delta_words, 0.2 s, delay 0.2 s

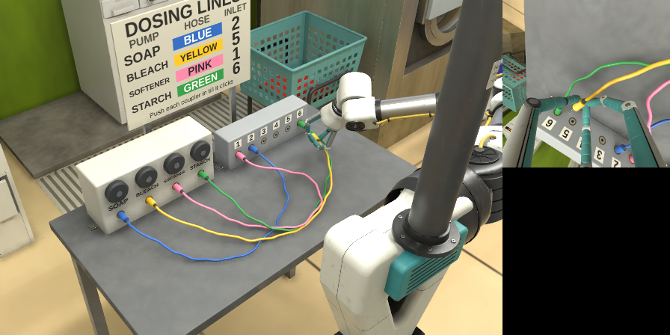R 194 957 1300, -23 86 45, -78 11 -62, 7, tips 0 -19 198, 4 3 197, -5 3 198. Base. Camera 1024, 0 63 78, 100 0 0

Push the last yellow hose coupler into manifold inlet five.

R left 31 down 12 away 25 ccw 7 open 6t500524491i489490494m516476487 B500500500
